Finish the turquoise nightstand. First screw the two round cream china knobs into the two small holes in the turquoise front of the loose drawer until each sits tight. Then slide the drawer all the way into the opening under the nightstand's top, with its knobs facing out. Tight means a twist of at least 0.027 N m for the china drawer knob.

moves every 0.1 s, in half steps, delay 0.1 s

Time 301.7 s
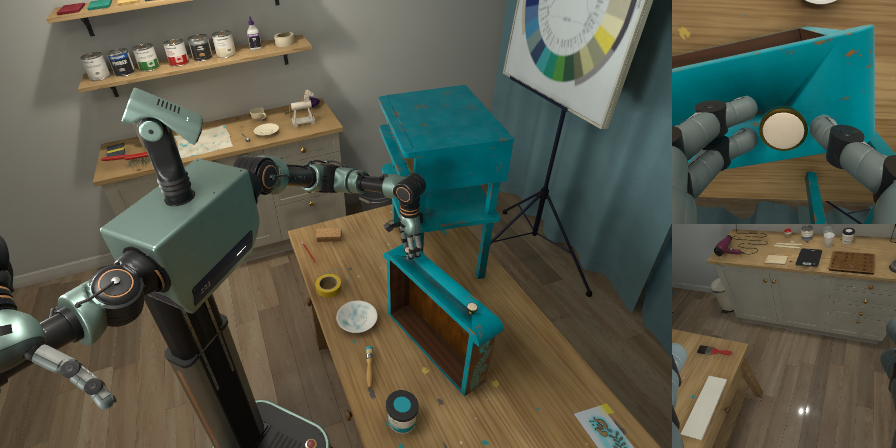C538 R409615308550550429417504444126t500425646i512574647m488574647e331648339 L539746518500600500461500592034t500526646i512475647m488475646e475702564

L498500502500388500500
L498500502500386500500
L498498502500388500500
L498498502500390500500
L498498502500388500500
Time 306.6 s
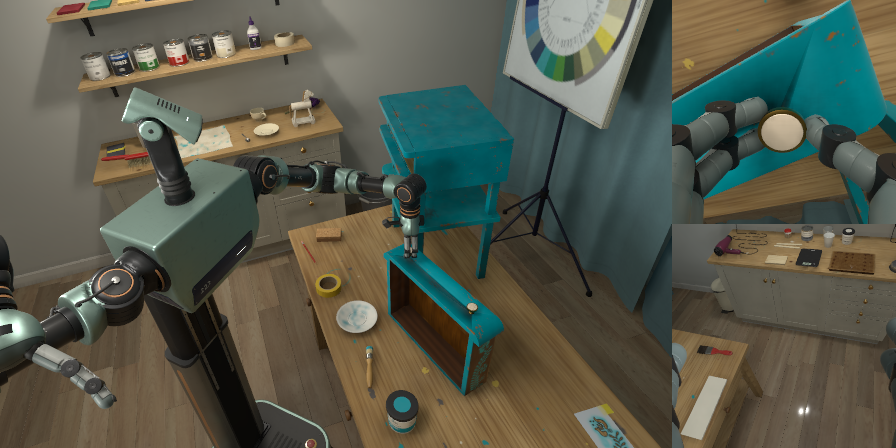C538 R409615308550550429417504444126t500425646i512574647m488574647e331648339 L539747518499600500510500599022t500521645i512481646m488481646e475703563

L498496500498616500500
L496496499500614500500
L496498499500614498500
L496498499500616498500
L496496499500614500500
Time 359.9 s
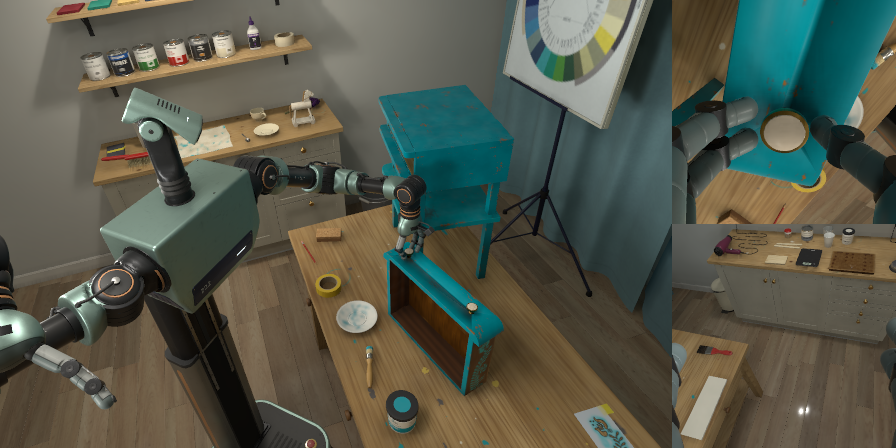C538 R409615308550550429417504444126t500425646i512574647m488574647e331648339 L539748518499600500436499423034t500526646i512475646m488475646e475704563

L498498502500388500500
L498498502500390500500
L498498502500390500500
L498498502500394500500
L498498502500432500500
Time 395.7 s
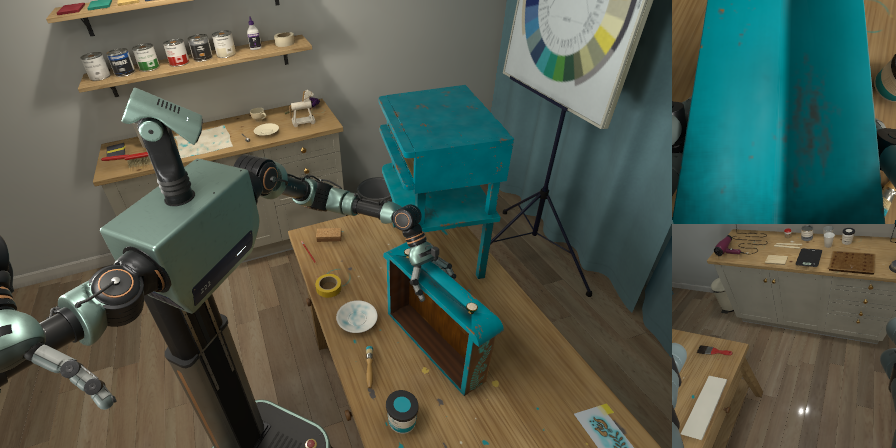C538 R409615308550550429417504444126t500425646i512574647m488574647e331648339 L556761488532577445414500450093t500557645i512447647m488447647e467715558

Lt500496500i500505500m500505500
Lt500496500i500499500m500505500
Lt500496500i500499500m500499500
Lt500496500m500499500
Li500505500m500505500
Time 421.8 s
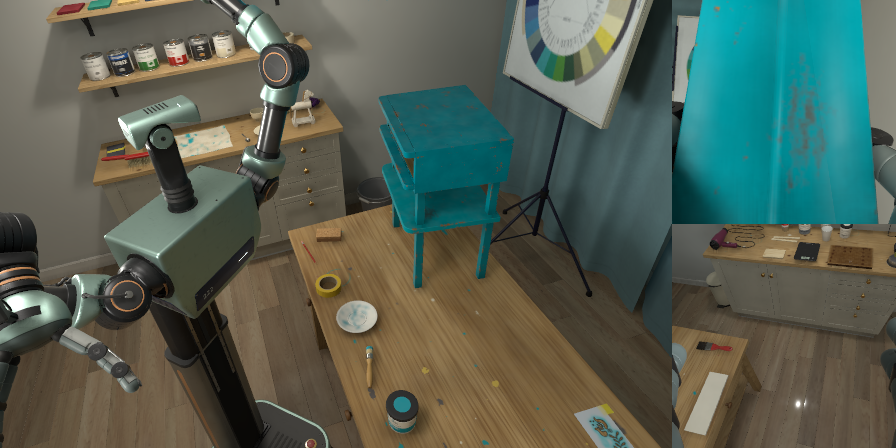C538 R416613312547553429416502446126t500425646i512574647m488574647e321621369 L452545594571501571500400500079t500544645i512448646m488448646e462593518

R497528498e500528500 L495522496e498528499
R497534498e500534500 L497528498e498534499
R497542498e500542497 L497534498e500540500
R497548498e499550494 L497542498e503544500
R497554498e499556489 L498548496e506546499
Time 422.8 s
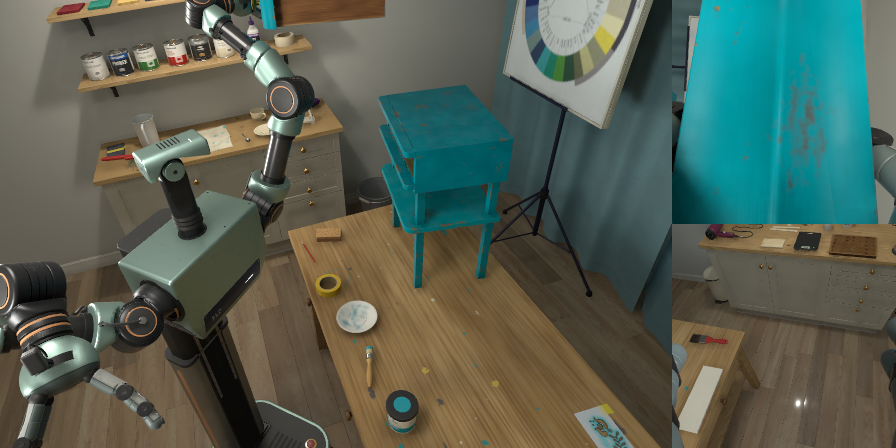C538 R416635312547553429416502446126t500425646i512574647m488574647e321643367 L452567594571501570501400500079t500544645i512448646m488448646e463613518

R497542498e502544501 L497538498e497544500
R497544498e500544500 L497538498e498544499
R497546498e500546497 L497538498e500544500
R497546498e500544500 L497538498e498544499
R497542498e500542500 L496536495e498544499
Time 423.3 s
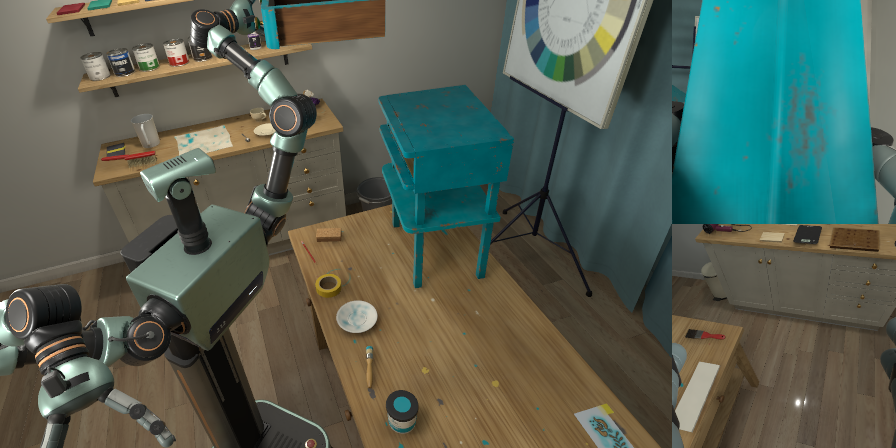C538 R416647312547553429416502446126t500425646i512574647m488574647e321655367 L452579594571501570501400500079t500544645i512448646m488448646e463626518

R497542498e500542500 L495536496e498542499
R497544498e500546497 L497538498e500542500
R497544498e500544500 L497538498e500544500
R497546498e500546500 L497540498e500544500
R497546498e500546497 L497540498e500544500
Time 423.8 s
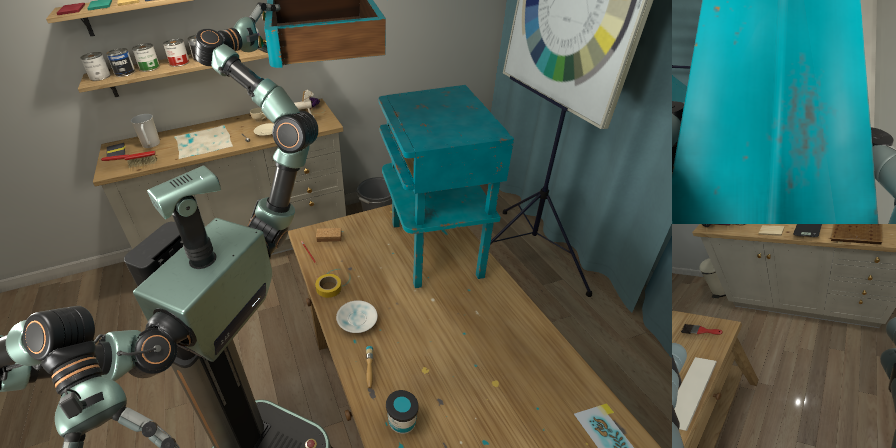C538 R416659312547553429416502446126t500425646i512574647m488574647e321667367 L452590594571501570501400500079t500544645i512448646m488448646e463637518

R497544498e500546500 L497540498e500544500
R497542498e500542500 L498538496e498544499
R497546498e500546500 L497538498e498544499
R497546498e500546497 L497540498e498544499
R497546498e500546500 L497540498e500544500
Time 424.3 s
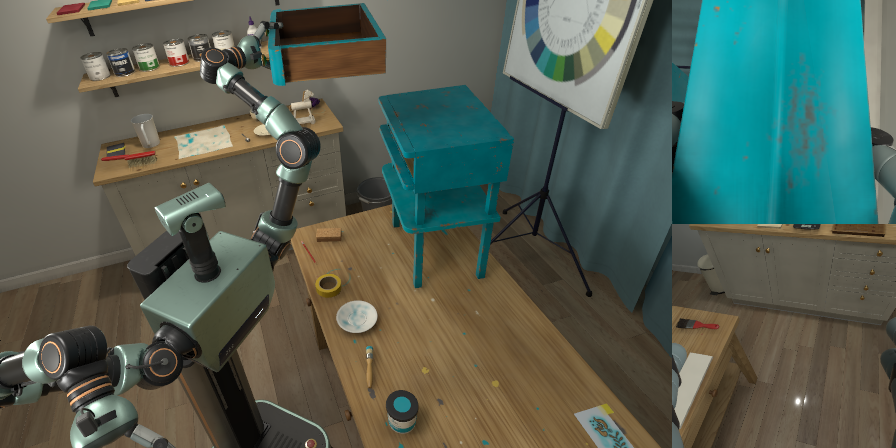C538 R416671312547553429416502446126t500425646i512574647m488574647e321679367 L452602594571501570501400500079t500544645i512448646m488448646e463649518

R497544498e500544500 L497538498e498544499
R498544499e500542503 L497536498e498544499
R498546499e500544500 L495540496e498544499
R497546498e500546497 L496540495e501544498
R497544498e500546497 L498540496e501544498
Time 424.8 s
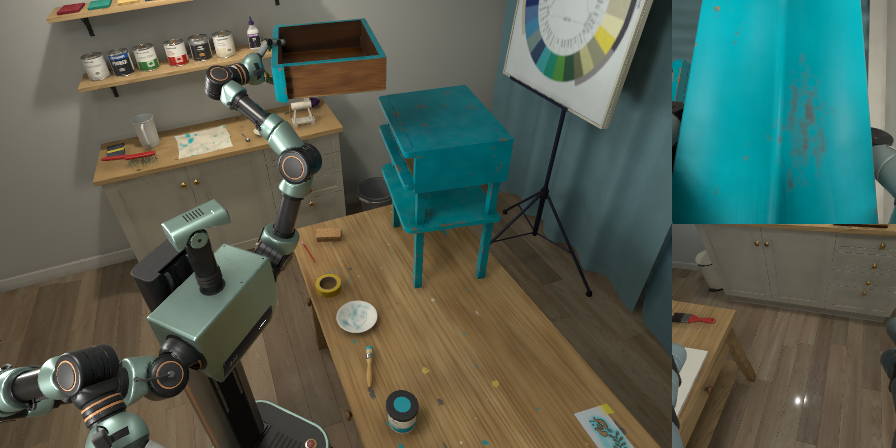C538 R416683312547553429416502446126t500425646i512574647m488574647e321691368 L452614594571501570501400500079t500544645i512448646m488448646e463661518

R497542498e500542500 L498536496e498542499
R497542498e500542500 L497536498e497542500
R497544498e500544500 L496538499e498544499
R497544498e500542500 L497538498e498544499
R498540499e501540506 L497534498e496542499
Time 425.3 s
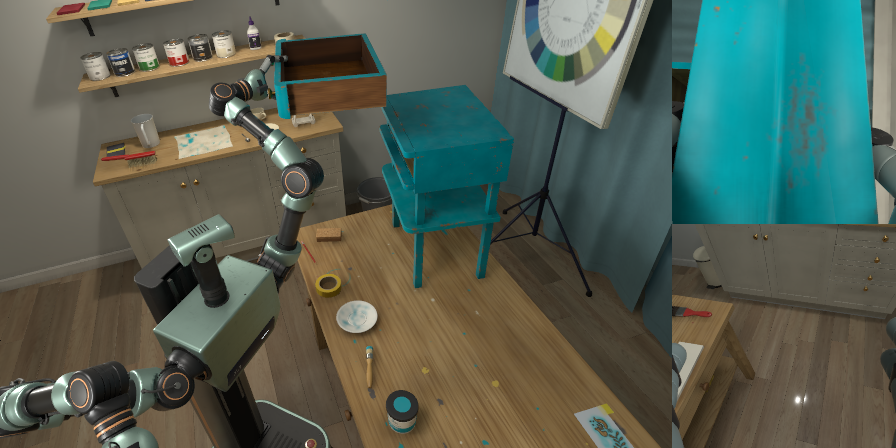C538 R416695312547553429416502446126t500425646i512574647m488574647e321703367 L452626594571501570501400500079t500544645i512448646m488448646e463673518

R498536499e501534511 L498528496e493542499
R497528498e503528510 L497522498e493534499
R497520498e500520503 L497516498e500524500
R498514499e500514497 L496508499e503514500
hold
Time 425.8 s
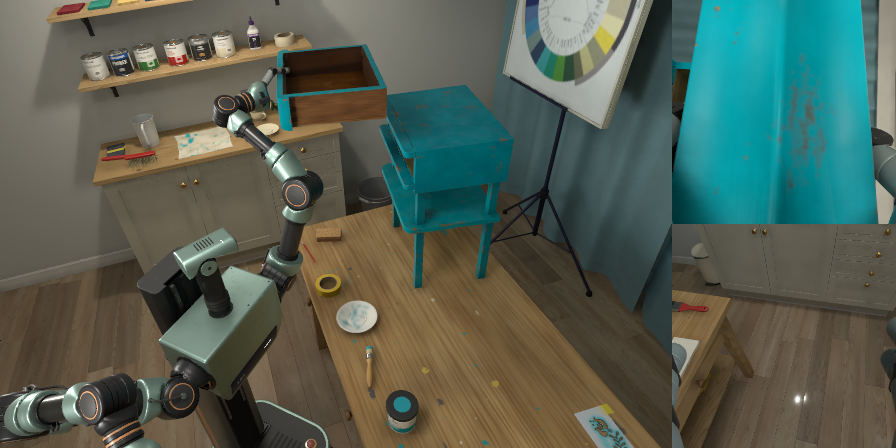C538 R416703312547553429416502446126t500425646i512574647m488574647e321711370 L452634594571501570501400500079t500544645i512448646m488448646e462683518

L497496498
hold
hold
hold
R497502498 L497496498
R497510498e500512497 L497504498e498508499
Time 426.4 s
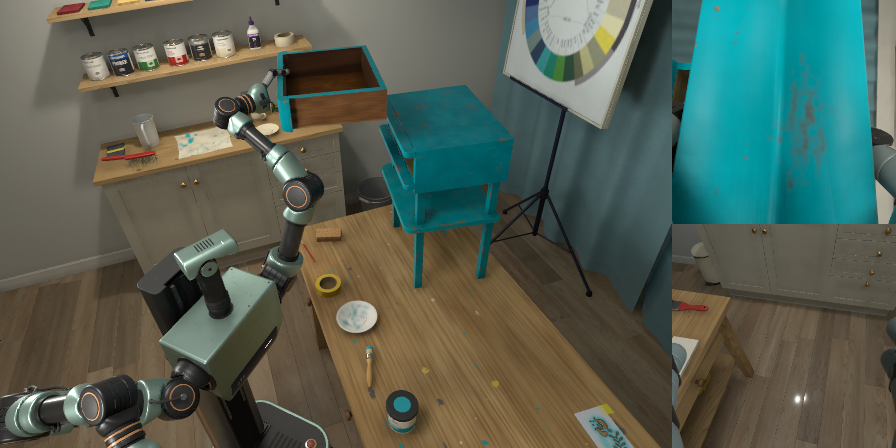C538 R416704312547553429416502446126t500425646i512574647m488574647e321711370 L452635594571501571501400500079t500544645i512448646m488448646e462683518

R497520498e500522497 L497514498e497518500
R497530498e500530500 L497524498e497530500
R497538498e500538500 L498532496e498538499
R498546499e500546497 L498540496e501544498
R500556497e499556489 L497550498e506548499
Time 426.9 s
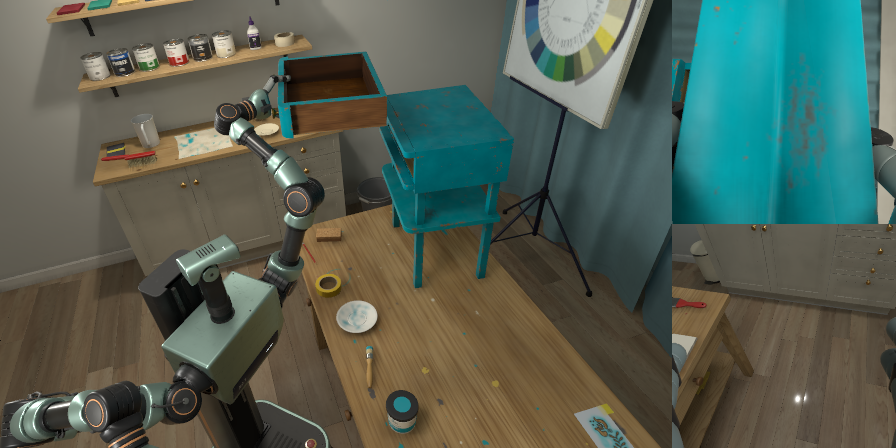C538 R416710312547553429416502446126t500425646i512574647m488574647e321718369 L452641594571501570501400500079t500544645i512448646m488448646e462689518

R498556496e498558486 L497550498e507546501
R497550498e498550493 L497544498e503544500
R497544498e500544500 L498536496e500544500
R497546498e500546497 L498540499e501544498
R498544499e500544500 L498538499e500542500
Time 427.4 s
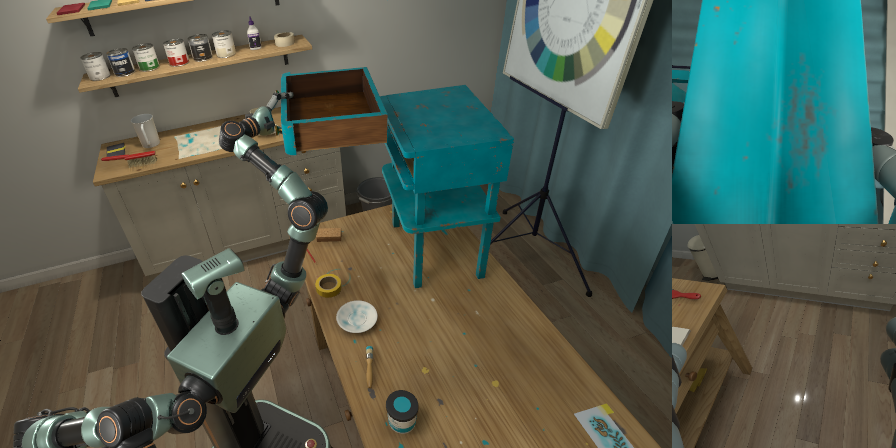C538 R416724312547553429416502446126t500425646i512574647m488574647e321732367 L452655594571501570501400500079t500544645i512448646m488448646e463702518

R498542499e500542500 L497536498e498542499
R497544498e500544500 L497536498e498542499
R497546498e498546499 L497540498e500544500
R497546498e500546500 L498540496e500544500
R498544499e499544502 L498538496e498544499
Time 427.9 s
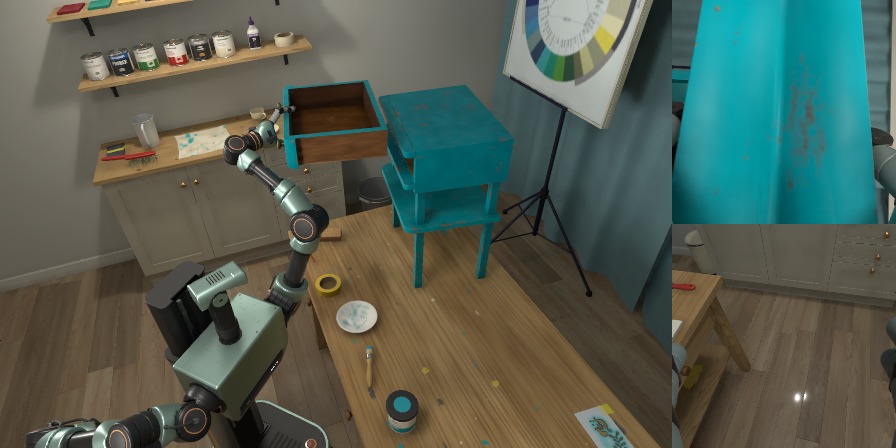C538 R416736312547553429416502446126t500425646i512574647m488574647e321744367 L452667594571501570501400500079t500544645i512448646m488448646e463714518

R498544499e500544500 L497540498e500544500
R498544499e500544500 L497538498e500544500
R497544498e500544500 L498536499e500542500
R497546498e498546499 L498540499e500544500
R498544499e500544500 L497540498e500544500
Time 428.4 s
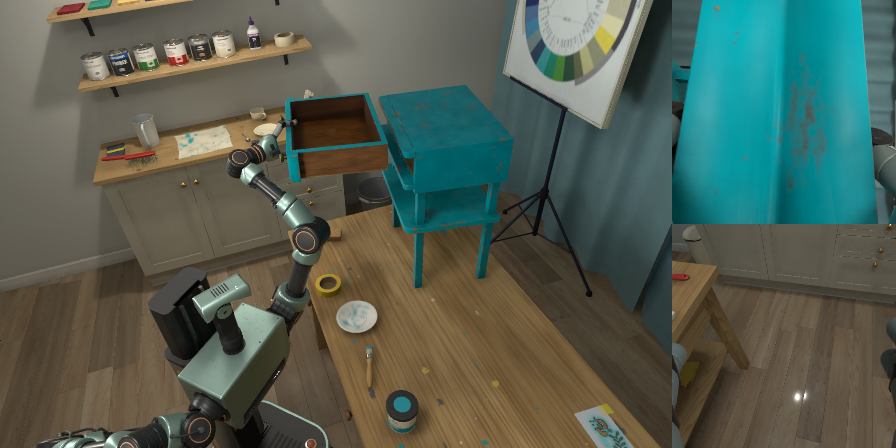C538 R416747312547553429416502446126t500425646i512574647m488574647e321755367 L452679594571501570501400500079t500544645i512448646m488448646e463726518

R498542499e499542502 L497536498e498542499
R498540499e501540506 L497534498e496542499
R497534498e501534511 L497528498e491542498
R498522499e503522510 L497516498e493530499
R498514499e500514503 L498508499e500516500
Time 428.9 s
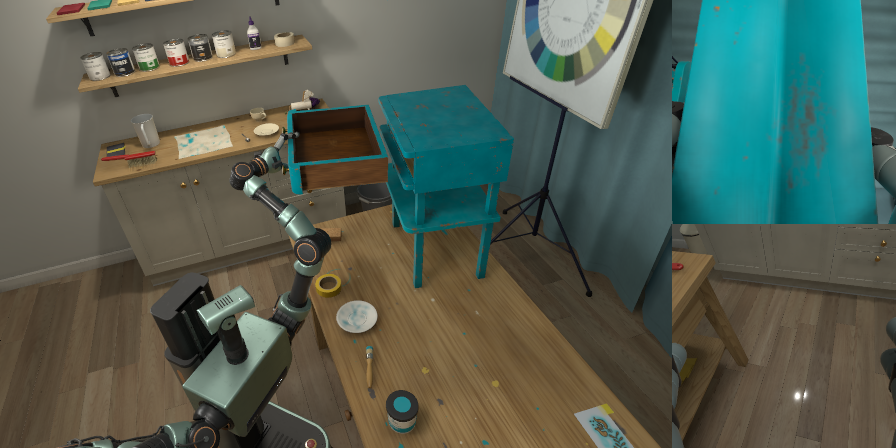C538 R416758312547553429416502446126t500425646i512574647m488574647e321766369 L452690594571501570501400500079t500544645i512448646m488448646e462737518

hold
hold
L497494498
hold
hold
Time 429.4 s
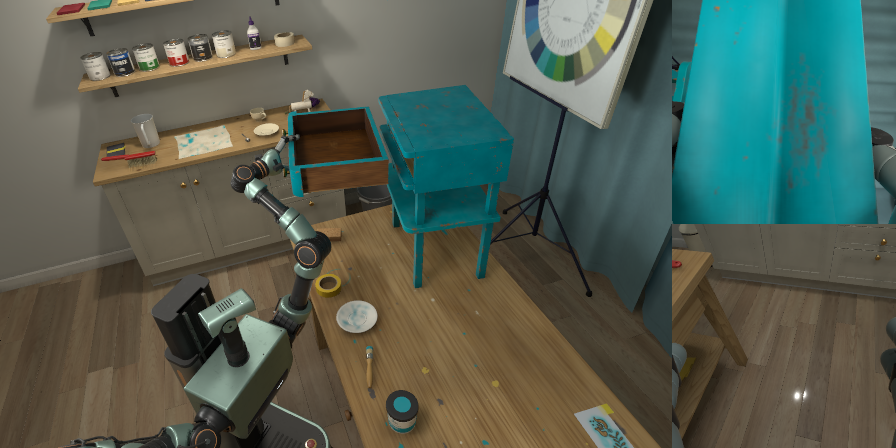C538 R416760312547553429416502446126t500425646i512574647m488574647e321767369 L452691594571501571501400500079t500544645i512448646m488448646e462740518

L500494497
L504492498501500493500
L507490498
L508490499501500493500
L507490498501500493500
L507488498502500494500
